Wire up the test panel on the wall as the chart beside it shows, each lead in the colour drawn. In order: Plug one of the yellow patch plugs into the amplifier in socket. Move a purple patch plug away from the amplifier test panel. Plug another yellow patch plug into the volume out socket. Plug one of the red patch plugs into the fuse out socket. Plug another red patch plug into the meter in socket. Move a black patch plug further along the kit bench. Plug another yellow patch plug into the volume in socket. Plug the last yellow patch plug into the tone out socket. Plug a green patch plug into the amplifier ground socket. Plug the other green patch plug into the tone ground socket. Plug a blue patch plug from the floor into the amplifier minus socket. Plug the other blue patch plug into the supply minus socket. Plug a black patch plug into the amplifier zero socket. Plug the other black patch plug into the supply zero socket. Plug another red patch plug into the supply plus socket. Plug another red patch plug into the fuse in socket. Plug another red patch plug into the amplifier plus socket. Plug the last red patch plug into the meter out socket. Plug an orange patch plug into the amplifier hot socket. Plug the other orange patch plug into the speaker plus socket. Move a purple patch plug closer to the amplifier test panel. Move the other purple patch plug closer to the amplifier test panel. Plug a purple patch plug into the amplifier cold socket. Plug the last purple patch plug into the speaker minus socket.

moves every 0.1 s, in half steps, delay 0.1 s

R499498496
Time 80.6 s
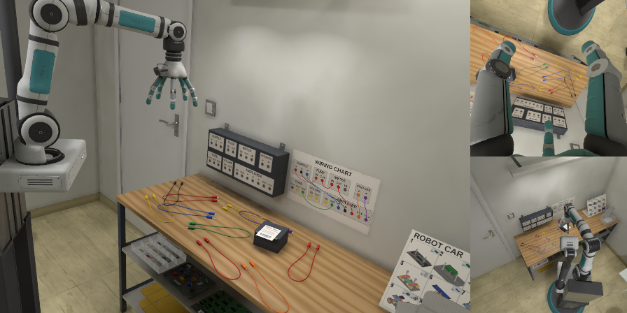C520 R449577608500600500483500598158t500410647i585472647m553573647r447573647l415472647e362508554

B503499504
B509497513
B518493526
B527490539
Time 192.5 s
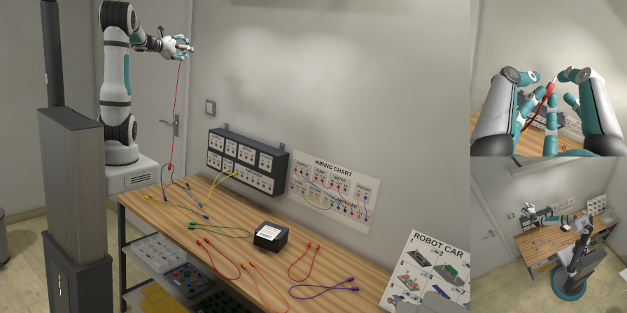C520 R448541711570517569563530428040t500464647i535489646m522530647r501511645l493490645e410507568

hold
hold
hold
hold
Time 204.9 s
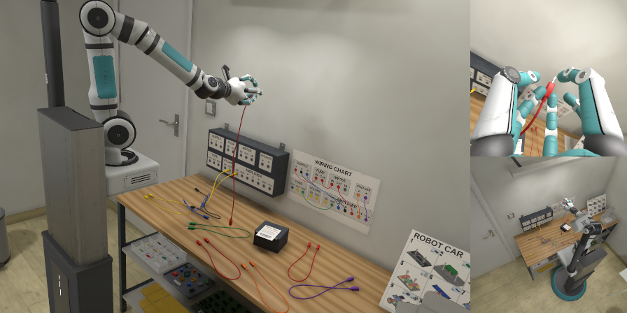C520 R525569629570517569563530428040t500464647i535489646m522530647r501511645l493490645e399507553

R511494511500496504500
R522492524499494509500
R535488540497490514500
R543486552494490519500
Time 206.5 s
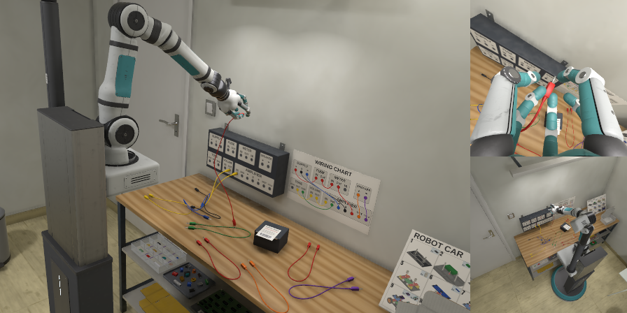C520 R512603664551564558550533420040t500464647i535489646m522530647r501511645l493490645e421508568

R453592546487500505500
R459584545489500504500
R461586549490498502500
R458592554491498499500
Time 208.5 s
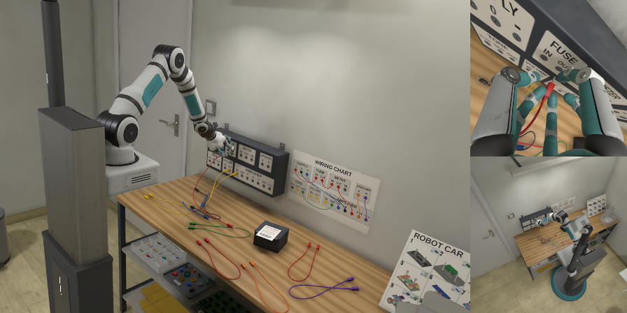C520 R504662712550570551553522418040t500464647i535489646m522530647r501511645l493490645e442540620

hold
hold
R499498498
hold
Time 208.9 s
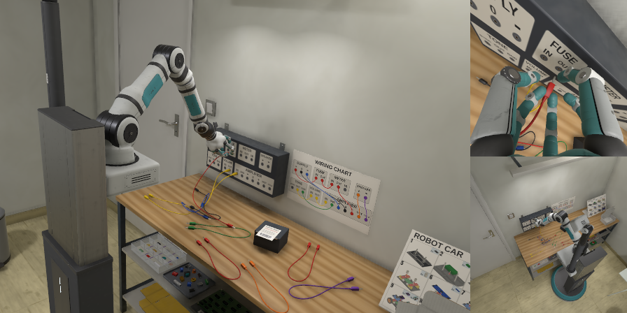C520 R504662712550570551553522418040t500464647i535489646m522530647r501511645l493490645e442540620

hold
Ri498500500
Ri488503500
hold
hold
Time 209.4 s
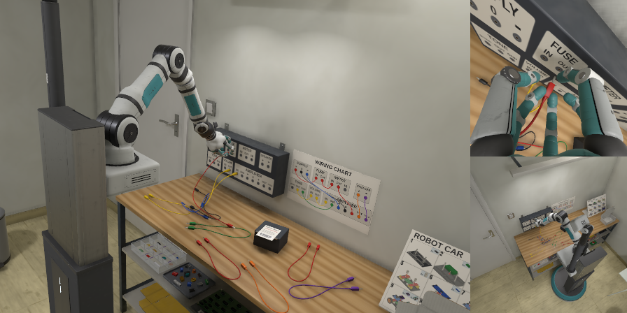C520 R504662712550570551553522418040t500464647i530490647m522530647r501511645l493490645e442540620

hold
hold
hold
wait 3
R503496501
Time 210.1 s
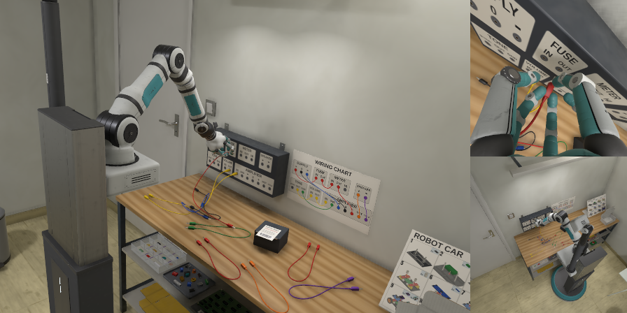C520 R504662712550570551553522418040t500464647i523492646m522530647r501511645l493490645e442540620

R507494506501502502500
R510494509
R509496507500502500500
R508498503500502500500
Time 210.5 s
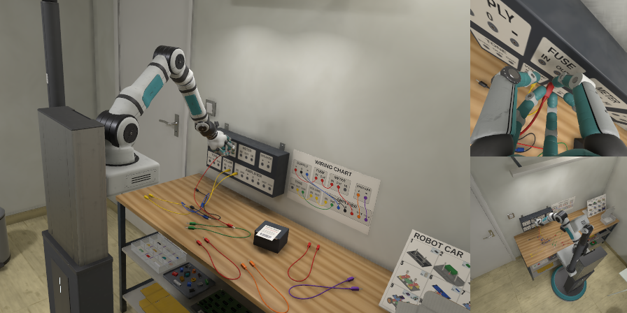C520 R505661714550571550552522418040t500464647i523492646m522530647r501511645l493490645e443542621

R505496502
R504498500
R506500500
R506502500
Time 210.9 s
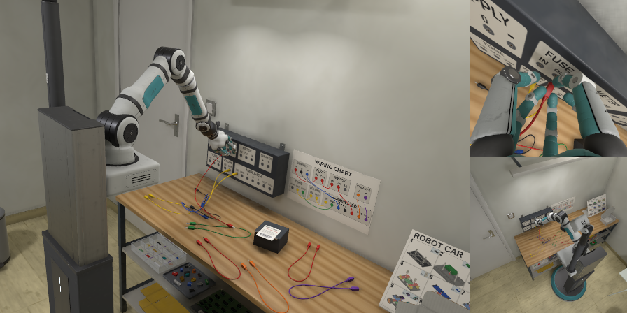C520 R507661715550571550552522417040t500464647i523492646m522530647r501511645l493490645e443543621

R504502500
R503498501
R502496499
hold
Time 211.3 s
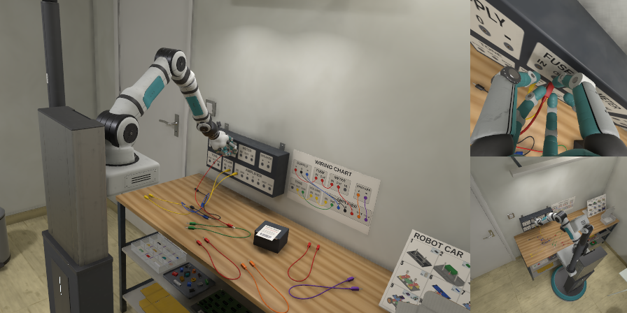C520 R507662716550571550552522417040t500464647i523492646m522530647r501511645l493490645e444543622

R501498497
hold
hold
hold
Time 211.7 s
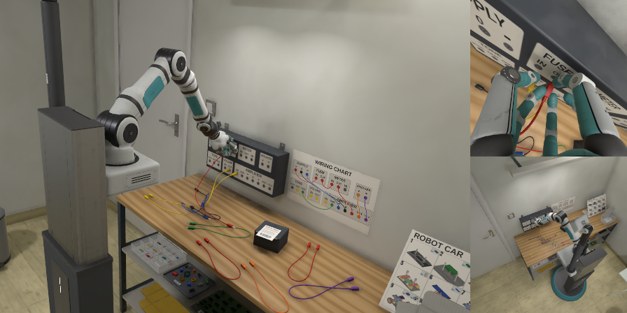C520 R507662716550571550552522417040t500464647i523492646m522530647r501511645l493490645e444544622

R502498495504502494500
R500498496511500489500
R500496500
R503494503
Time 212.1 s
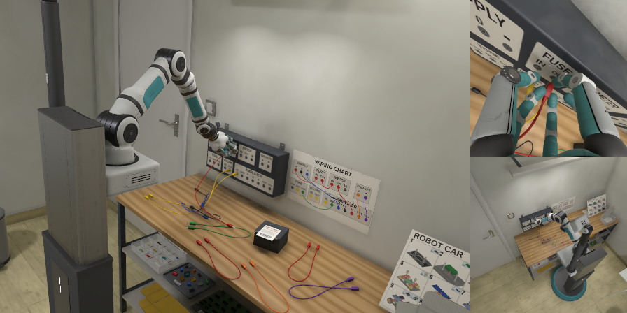C520 R508662716553566553553523418040t500464647i523492646m522530647r500511645l493490646e444544622

R506496504502500499500
R508498503
R508496503
hold
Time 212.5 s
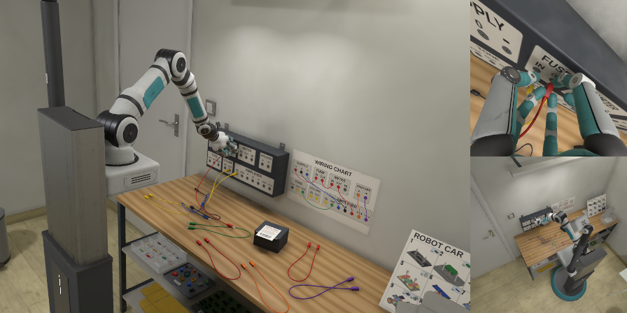C520 R509662717553566554553524419040t500464647i523492646m522530647r500512645l492490646e444545622

hold
Rt500510500i498501500m494491500r495505500l493499500
Rt500514500m492489500r494509500l490497500
Rr494509500l490496500
Ri499501501r494509500l490496500
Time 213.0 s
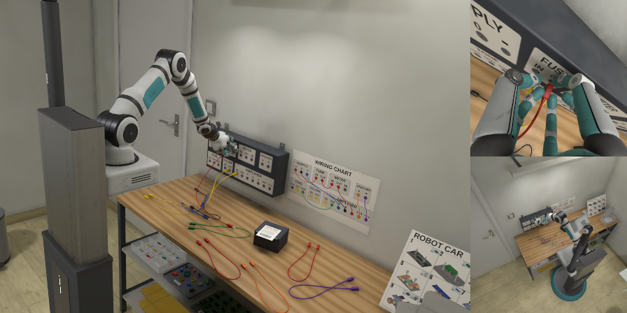C520 R509661717553565554553524419031t500474647i521493646m516522647r496517645l486489645e444545622

Ri499501501
Rm499499500r498502500l497499500
Rr499499501l500502501
Ri500500499r497497501l500505501
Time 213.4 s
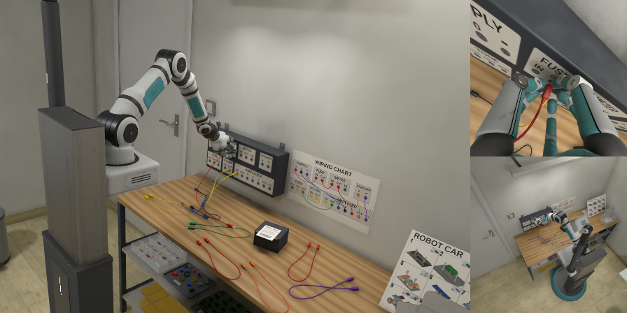C520 R509661717553566554553524419031t500478647i521494647m514519647r491523645l479486646e444545622

Rr497496501l500506501
Rr497497501
Ri501499500l500503500
Rr499499500
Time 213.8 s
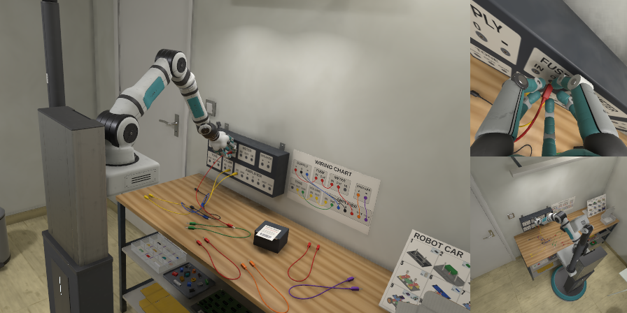C520 R509661717553566554553524419029t500478647i521493646m513518647r488519647l479492647e444545622

R500498496r499499500
R499500492504502494500
R496502491510502488500
R493504492517500483500l500501500
R495506493523500476500
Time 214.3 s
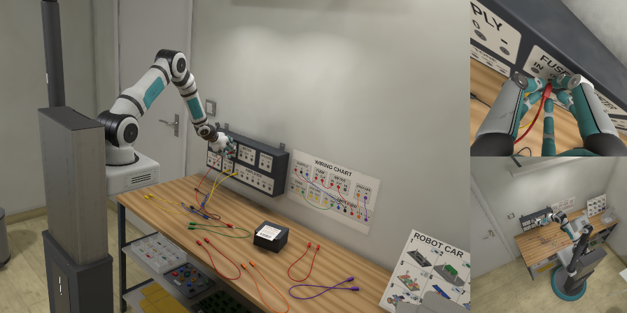C520 R508662717557559557554525419029t500478647i521493646m513518647r487518647l479492647e444546623

R496506495525500476500
R496506495525500476500
R496506495524500474500
R496506495524500474500
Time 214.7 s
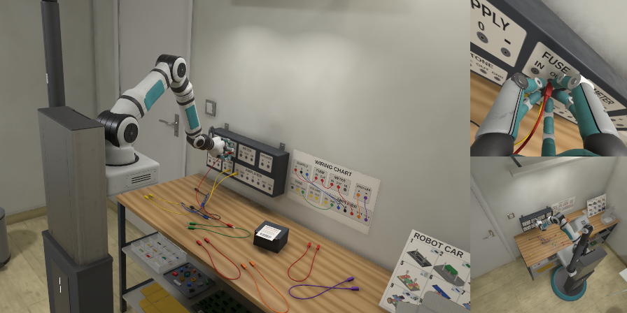C520 R508663716566536566559529424029t500478647i521493646m513518647r487518647l479493647e444553628

R498504494520500480500
R500502494516500485500
R500500496
hold
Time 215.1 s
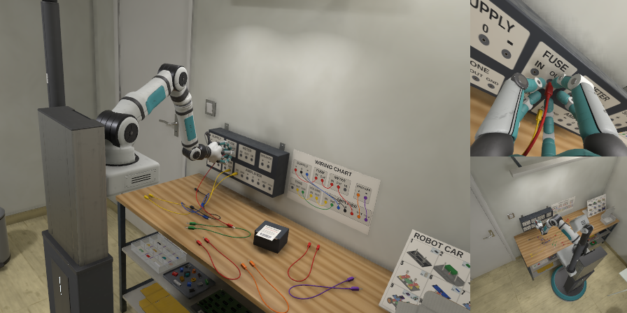C520 R507664716570518569563531429029t500478647i521493646m513518647r487518647l479493647e445560632

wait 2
Rt500503500i497501500m498497500r502497500l503501500
Rt500505500i496502500m497496500r503496500l505502500
Rt500505500i495502500m497495500r503496500
Rt500505500i495502500m497495500r503496500l505502500
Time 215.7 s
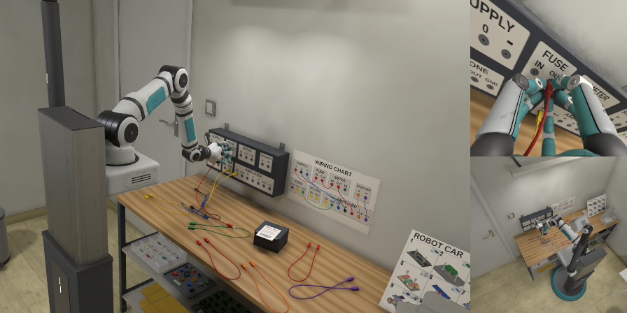C520 R507664716570518569563531429023t500481647i519494647m512516647r489516647l482494647e445561632

Rt500505500i495501500m497495500r503496500l505501500
Rt500505500i495501500m496495500r503496500l505501500
Rt500505500i495502500m496495500r503495500l506502500
Ri495502500m496495499r501499499l501501499
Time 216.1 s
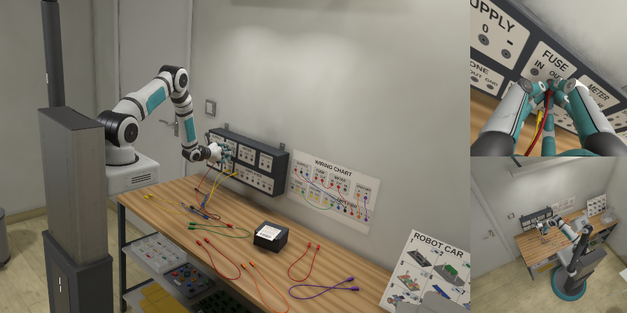C520 R507664716570518569563531429012t500486647i514495647m508511648r491512647l486495647e445561632

Rt500505497i492503496m494492495r505493495l509503495
Rt500517489i477507483m485479482r515479483l525508482
Rt500526480i466511469m478469467r522470469l536511469
Rt500521485i472509476m482474475r519475477l530509476
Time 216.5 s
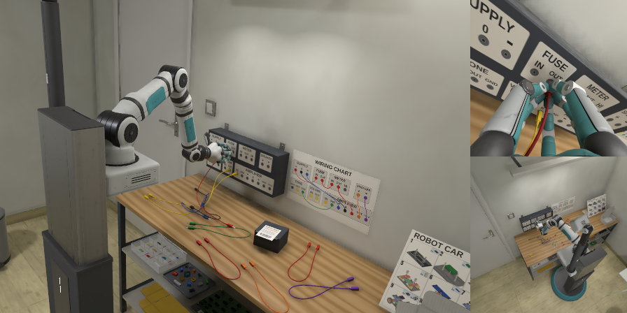C520 R508663716570518569563531429008t500488646i511496647m507509647r492510646l488496647e445561632

Ri472509477r518478479l529509477
Rt500523484i469510474m480472472r520475475l532509474
Rt500525481i466511469m479469467r522473471l535510469
Rt500528478i463512464m477467462r524470466l538511464
Rl538510465
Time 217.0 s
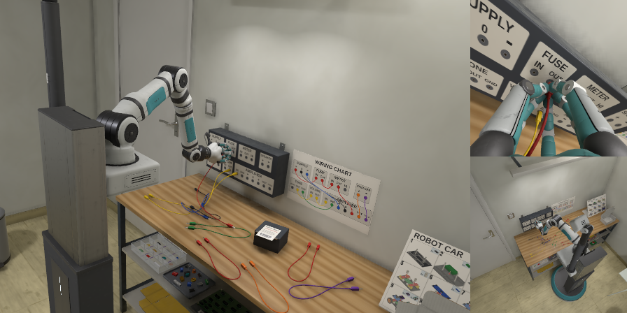C520 R508663716570518569563531429006t500489646i511496646m506509647r492508646l489497646e445561632

R502498499
R509498507500500500500r524471467
R516498513
R521498516
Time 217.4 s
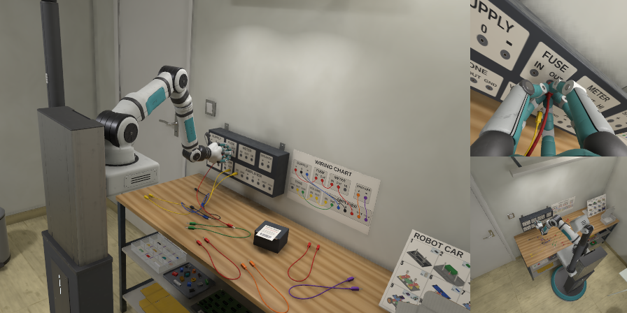C520 R508664717570517569563531429006t500489645i511496646m506509646r492508645l489497646e445562632

R522498518
R519496516i464512465m477468463r524470465l538511464
R522496518
hold
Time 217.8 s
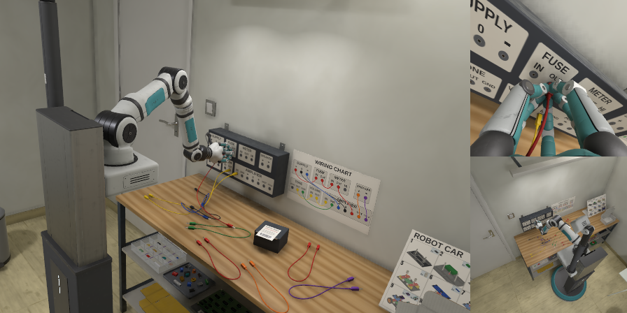C520 R509664718570518569563530429006t500490645i511497645m505510646r492508645l489497646e446563632

hold
R514496510
R508496503
R503496497
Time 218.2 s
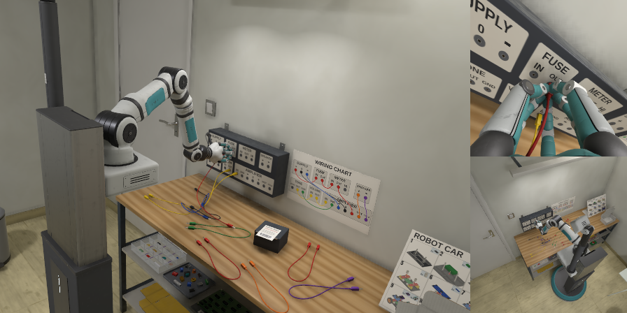C520 R509664718570518569563530429006t500490645i511497645m505510646r492508645l489497646e446562632

R497496493
R497496493
hold
hold
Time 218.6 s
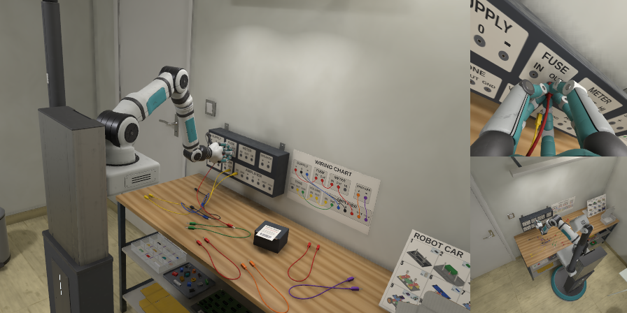C520 R509664718570517569563531429006t500490645i511497645m505510646r492508645l489497646e446561632

R500498496t500515491i479506486m487481485r514483485l522507485
Rt500499500i499500500m500499500r501500500l501500500
R501498497i500499500m500501500r500501500l499500500
R500498496i500500499m500500499
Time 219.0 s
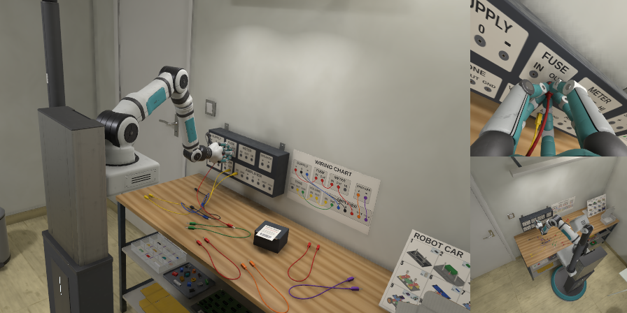C520 R509664717570517569563531429010t500487646i513496646m506512647r490509647l487496647e446562632

R487496482t500500499i500500499m500500499r500500499l500500499
R470494466t500500499i500500499m500500499r500500499l500500499
R452486452497500503500t500496499i503499499m503504499r498503499l496499499
R443478445492500507500t500491501i508497500m506507500r496507500l492498500
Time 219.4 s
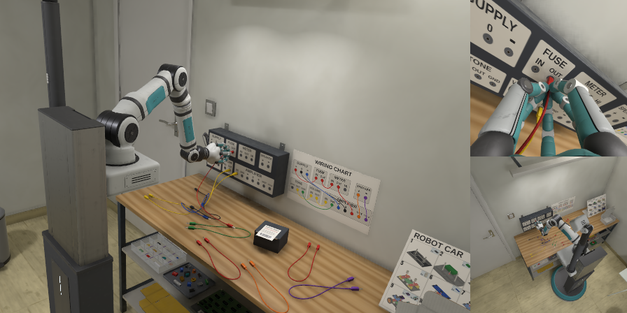C520 R503663711570519569563531428012t500486645i513496645m507512646r490510646l486496646e443557631

R443466445486500514500t500488501i512496501m508509500r494510500l489496500
R448460447483500517500t500488502i512496502m509509501r492513501l488496501
R460464457487500516500t500492501r495509501
R472474470490500512500
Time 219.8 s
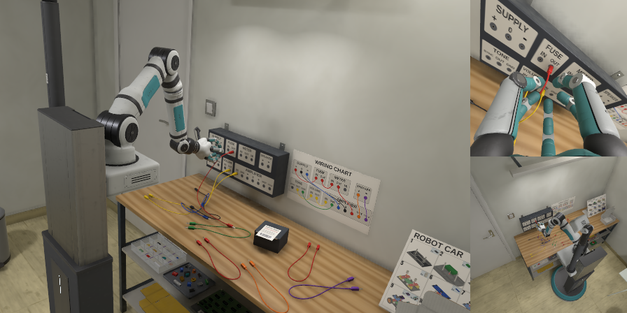C520 R491656700567534567560530425039t500473647i526492647m516522646r483523646l474492647e436540622

R487488483t500498500i502499500r500501500l498499500
R496496495
hold
hold
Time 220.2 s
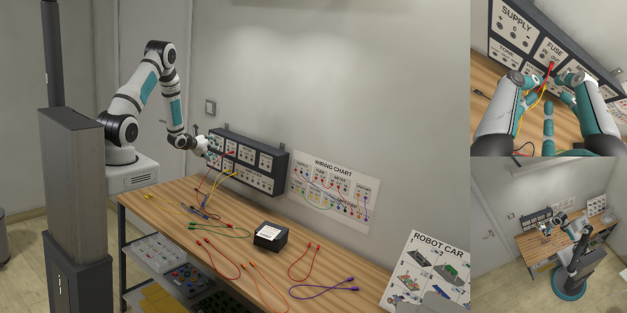C520 R490655698566537566559529425043t500471647i527491647m517523647r483524646l472491647e435537620

R496504478496510501500
R495512457495520504500
R492526439494532507500
R493538424490542508500
